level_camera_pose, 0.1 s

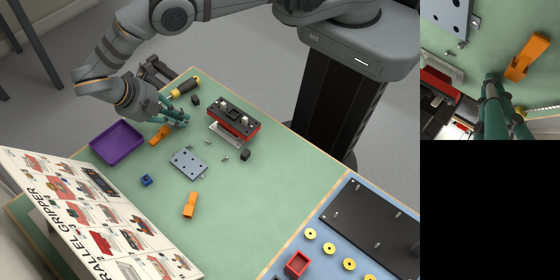R -104 788 623, 59 78 23, -72 63 -29, 14. Base. Camera 809, -3 82 57, 100 3 0
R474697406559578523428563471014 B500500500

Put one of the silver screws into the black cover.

R475693405558578523425562478011
